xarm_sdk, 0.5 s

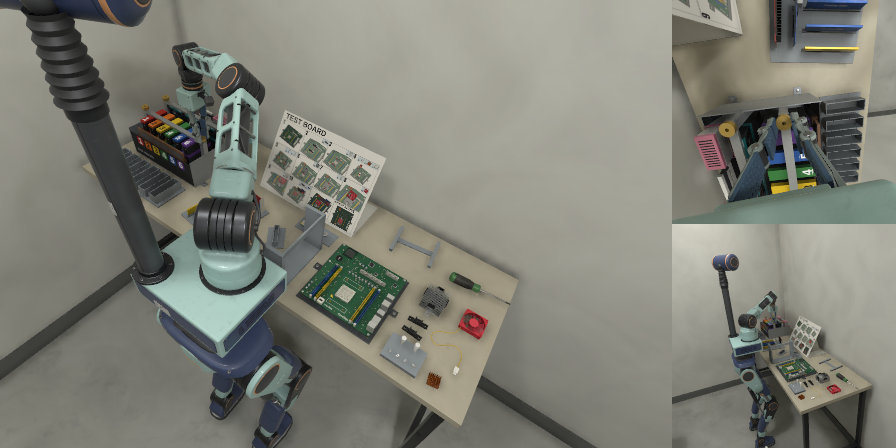R 416 536 189, 0 0 -100, -99 -13 0, 24. Base. Camera -313 -425 1009, 61 31 -73, 56 -83 11
arm.set_servo_cartesian([415.7, 535.8, 189.3, 179.7, 0.0, -82.3])
arm.set_gripper_position(150)
base.move(0.0, 0.0, 0.0)

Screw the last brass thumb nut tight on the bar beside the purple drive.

arm.set_servo_cartesian([416.8, 536.3, 189.4, 179.7, 0.0, -82.3])
arm.set_gripper_position(213)
base.move(0.0, 0.3, 0.0)
